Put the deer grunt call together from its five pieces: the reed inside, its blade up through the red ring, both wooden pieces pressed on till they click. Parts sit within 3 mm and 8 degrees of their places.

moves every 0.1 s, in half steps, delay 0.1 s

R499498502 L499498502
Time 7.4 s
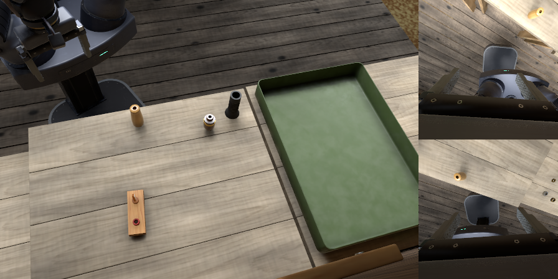C561 R426654379500600500423500436110e357593418 L470639449500600500423500436110e450596523

B503504500
L497500501 B510515500
B520528499
B526537499
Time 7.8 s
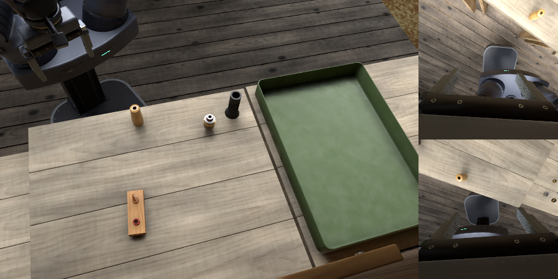C561 R429654379500600500423500436110e360593418 L472639449500600500423500436110e453596524

B526537499
B520529500
R490498501 L492496502 B511515500
hold
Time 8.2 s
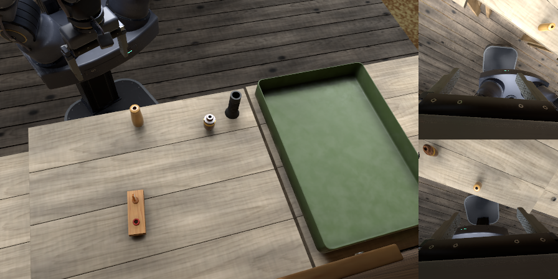C561 R448654381499600500423499436110e378593419 L492640451499600500423499436110e470596525

hold
hold
hold
hold
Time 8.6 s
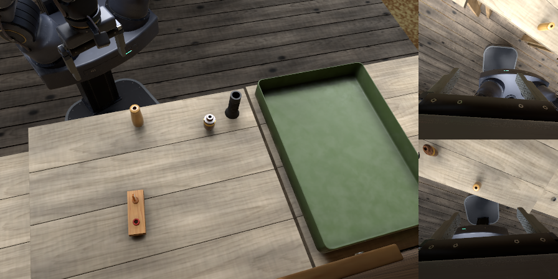C561 R446654381500600500423500436110e378593419 L490639451500600500423500436110e471596525

hold
hold
R515512503498494496460
R537530502495490492460
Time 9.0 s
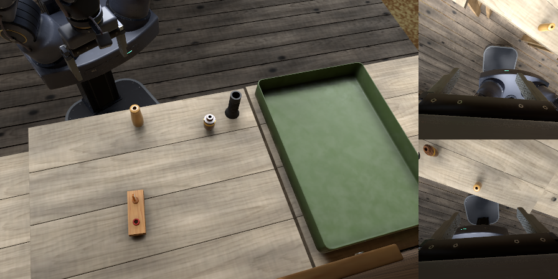C561 R447654381500600500423500436110e379593419 L491639451500600500423500436110e471596525

R560548503492486490460
R573556505490484489500
R581562507492482487462
R583564509491480485500
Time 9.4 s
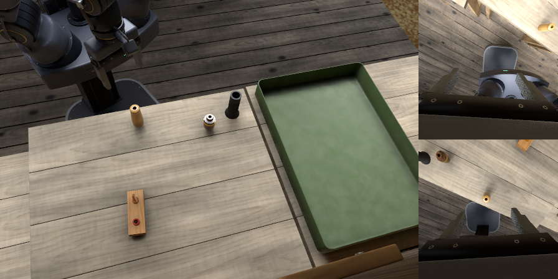C561 R460665381507600495430501428080e385594419 L491639451500600500423500436110e472596525

R582564506491480485500
R582566506489480483500
R585566505489480483500
R584564507489478483500
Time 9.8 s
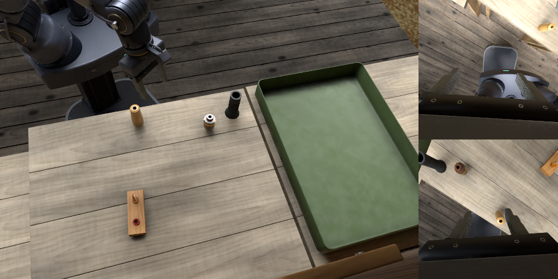C561 R478679382518598490442503419064e397597418 L491639451500600500423500436110e471596525

R582562506489478483500
R582564506491480485500
R582564506490482486500
R579566504490482486500
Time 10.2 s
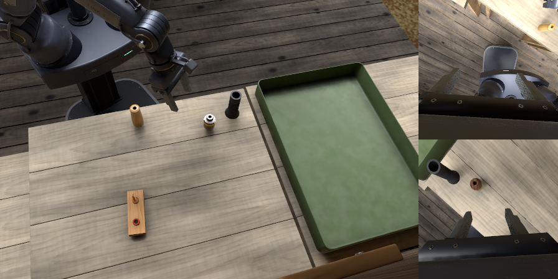C561 R496693383530595487455502411064e410602416 L491639451500600500423500436110e471596525

R564558504492482487500
R550550499493486488500
R533536497495490492500
R517524499497494493500
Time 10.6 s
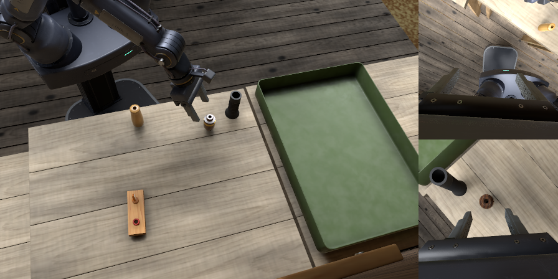C561 R508705384538591486465500406064e421610413 L491639451500600500423500436110e471596525

R506512499
hold
hold
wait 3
R497496501
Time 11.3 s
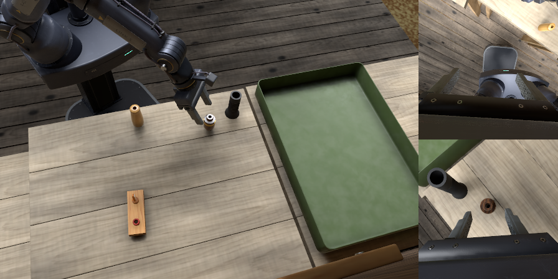C561 R510707383540590486466500406064e423612412 L491639451500600500423500436110e471596525

hold
R496496502
hold
hold
